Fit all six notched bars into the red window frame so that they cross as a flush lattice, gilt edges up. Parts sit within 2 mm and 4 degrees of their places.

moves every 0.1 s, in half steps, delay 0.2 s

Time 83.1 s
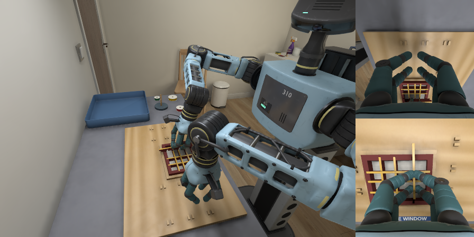C533 R501619380472596493477500597000t519494629i519504629m481506631r481492631e523552459 L515610323500600502402500478009t519513631i519487631m481487631r481513631e578557277

R501504502
R507504502
R511506504
hold
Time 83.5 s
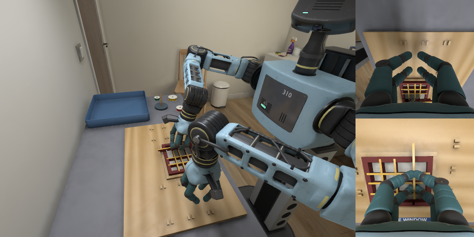C533 R500619380472596493477500597000t519494629i519504629m481506631r481492631e523553459 L515610323500600502402500478009t519513631i519487631m481487631r481513631e578557277

hold
hold
hold
hold
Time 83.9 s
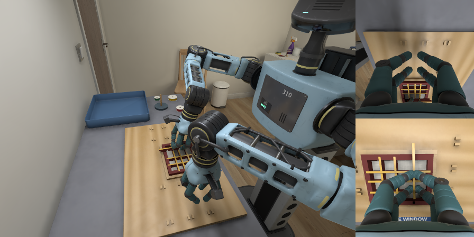C533 R501619380472596493477500597000t519494629i519504629m481506631r481492631e523553459 L515610323500600502402500478009t519513631i519487631m481487631r481513631e578557277

R502498503
R504492502
R512492506
R522494509
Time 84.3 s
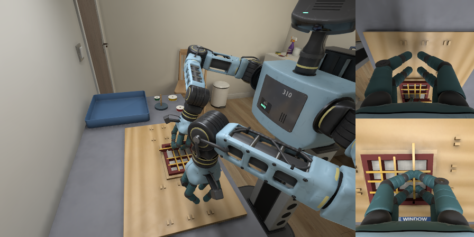C533 R501619380472596493477500597000t519494629i519504629m481506631r481492631e523552459 L515610323500600502402500478009t519513631i519487631m481487631r481513631e578557277

R528498511
R531500512
R524502509
R515504506500502500500
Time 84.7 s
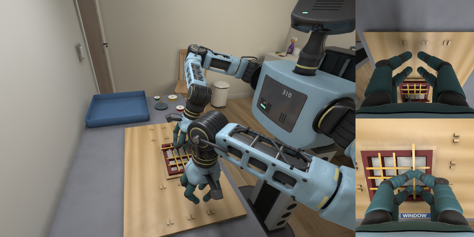C533 R504618382472596493477500597000t519494629i519504629m481506631r481492631e523552461 L515610323500600502402500478009t519513631i519487631m481487631r481513631e578557277

R508504504
R504504502
hold
R501502502
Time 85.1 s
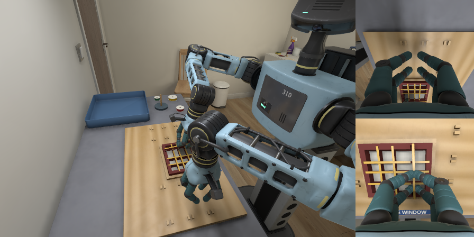C533 R506619382472596494478500597000t519494629i519504629m481506631r481492631e523552461 L515610323500600502402500478009t519513631i519487631m481487631r481513631e578557277

hold
R498502501
hold
R498504501
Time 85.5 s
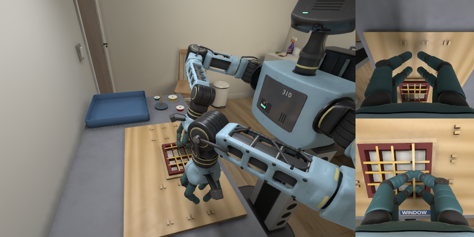C533 R506619382472596494478500598000t519494629i519504629m481506631r481492631e523552461 L515610323500600502402500478009t519513631i519487631m481487631r481513631e578557277

R498504501
hold
hold
R501504502
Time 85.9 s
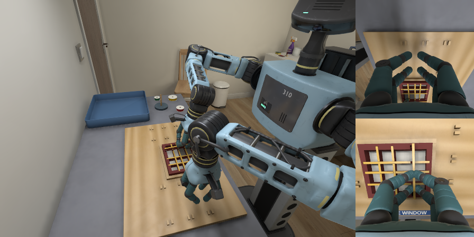C533 R506619382472596494478500598000t519494629i519504629m481506631r481492631e523552461 L515610323500600502402500478009t519513631i519487631m481487631r481513631e578557277

hold
hold
hold
R504504502500500503500
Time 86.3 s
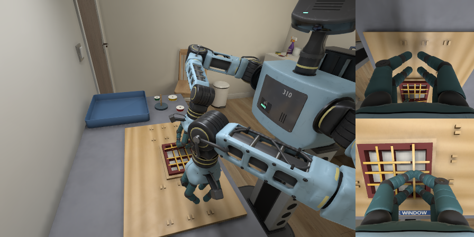C533 R506619382472596494478500598000t519494629i519504629m481506631r481492631e523552461 L515610323500600502402500478009t519513631i519487631m481487631r481513631e578557277

R507502502498500507500
R507502502499500508500
R507502502499500508500
hold
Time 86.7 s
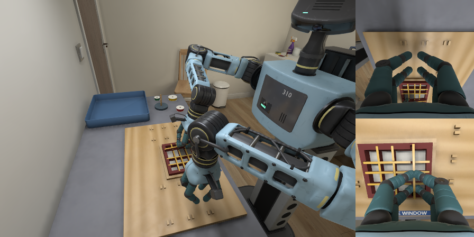C533 R507619382471595493478500598000t519494629i519504629m481506631r481492631e523552461 L515610323500600502402500478009t519513631i519487631m481487631r481513631e578557277

hold
R504502502500500503500
hold
R501502502t500514492i500477485m500473483r500528483
